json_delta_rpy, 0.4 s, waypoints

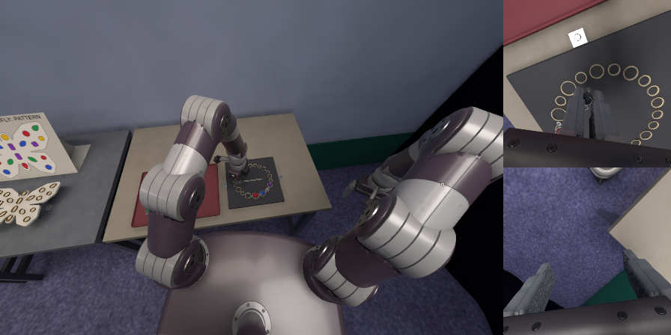R 326 -391 137, 0 0 -100, 43 91 0, 94. L 428 92 60, -1 2 -100, 95 -32 -2, 13. Base. Camera 13 3 794, 55 4 -83, 7 -100 0

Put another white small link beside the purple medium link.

{"right": {"position": {"x": 0.4, "y": 0.4, "z": -0.4}, "rotation": {"roll": 0.2, "pitch": 0.0, "yaw": 0.3}}, "left": {"position": {"x": 27.8, "y": -108.3, "z": 0.0}, "rotation": {"roll": -0.9, "pitch": -0.2, "yaw": -48.8}, "grip": 0.10}, "base": {"forward": 0.2, "left": -0.3, "turn_left": 0.0}}
